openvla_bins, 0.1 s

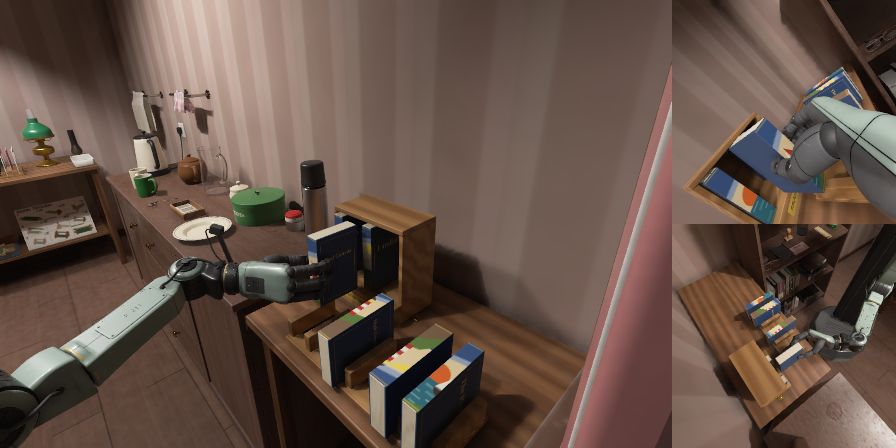R -39 84 779, 77 -16 62, 64 24 -73, 27, tips 20 34 149, 26 81 150, 4 80 149, -16 79 146. Camera 525, -6 -91 -40

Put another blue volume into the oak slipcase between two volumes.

131 128 130 127 127 128 28 128 128 128 128 128 128 128 128 128 128 128 128
